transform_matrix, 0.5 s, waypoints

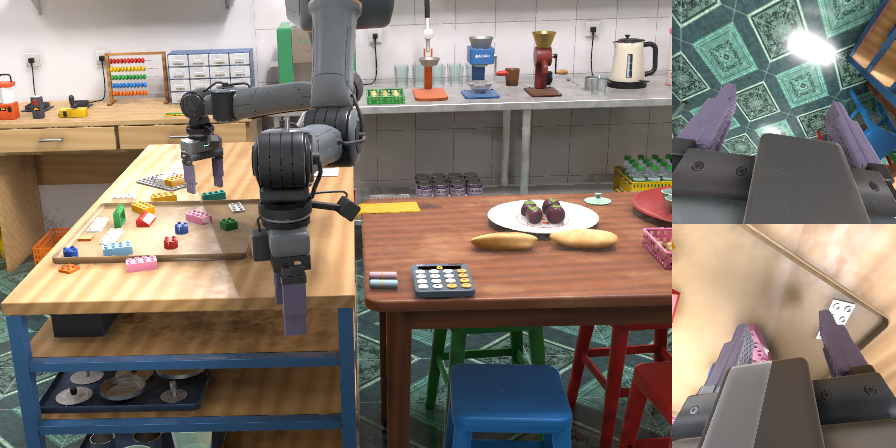R 286 -358 925, 0 0 -100, -87 -50 0, 70. L 203 737 1044, 0 0 -100, 0 -100 0, 94. Base. Camera 321 1832 1527, -16 -94 -31, -98 18 -3
right matrix: 0.498 -0.867 -0.003 0.286 -0.867 -0.498 -0.005 -0.358 0.003 0.005 -1.000 0.925; gripper: 0.070
left matrix: 1.000 0.000 0.000 0.203 0.000 -1.000 0.001 0.737 0.000 -0.001 -1.000 1.044; gripper: 0.094
base: 0.000 0.000 0.000

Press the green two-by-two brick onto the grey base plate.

right matrix: 0.441 -0.897 0.000 0.239 -0.897 -0.441 -0.005 -0.206 0.004 0.002 -1.000 0.914
left matrix: 1.000 0.000 0.000 0.203 0.000 -1.000 0.000 0.737 0.000 0.000 -1.000 1.044
